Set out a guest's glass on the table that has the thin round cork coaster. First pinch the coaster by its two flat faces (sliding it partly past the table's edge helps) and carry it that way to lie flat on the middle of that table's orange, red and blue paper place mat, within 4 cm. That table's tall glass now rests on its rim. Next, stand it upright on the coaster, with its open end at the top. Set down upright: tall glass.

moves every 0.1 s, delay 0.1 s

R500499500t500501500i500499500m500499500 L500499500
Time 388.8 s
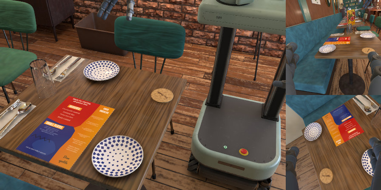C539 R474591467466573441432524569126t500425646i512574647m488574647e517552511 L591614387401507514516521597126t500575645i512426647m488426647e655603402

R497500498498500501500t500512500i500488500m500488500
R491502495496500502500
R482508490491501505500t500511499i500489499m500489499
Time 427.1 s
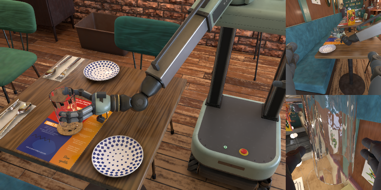C539 R434645417402487484516500401104t500439645i512560647m488560646e510641444 L591614387401507514516521597126t500575645i512426647m488426647e655603402

R559477511501495500500
R558472512501493500500
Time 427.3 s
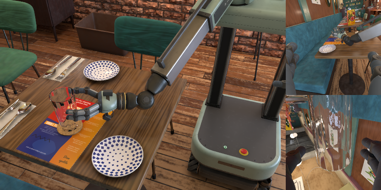C539 R442643418402487483517500402104t500439645i512560647m488560646e518638447 L591614387401507514516521597126t500575645i512426647m488426647e655603402

R548473510500493500500
R534478508500494500500
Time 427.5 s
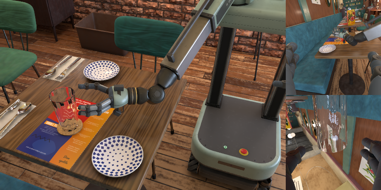C539 R451639420403488479521501402104t500439645i512560647m488560646e526633451 L591614387401507514516521597126t500575645i512426647m488426647e655603402

R520486504500496500500
hold
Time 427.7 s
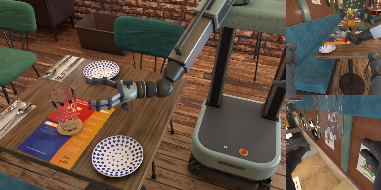C539 R457635421404488476524501403104t500439645i512560647m488560646e529630454 L591614387401507514516521597126t500575645i512426647m488426647e655603402

hold
R501498500
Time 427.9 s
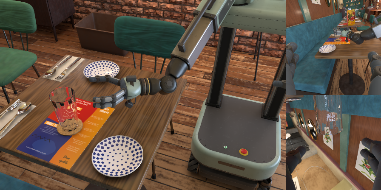C539 R458634421404488475525501403104t500439645i512560647m488560646e530630454 L591614387401507514516521597126t500575645i512426647m488426647e655603402

hold
hold
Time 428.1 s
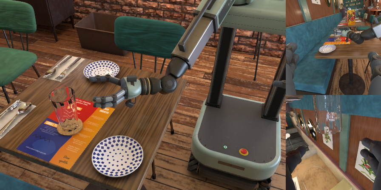C539 R458634421404488475525501403104t500439645i512560647m488560646e530630454 L591614387401507514516521597126t500575645i512426647m488426647e655603402

hold
hold
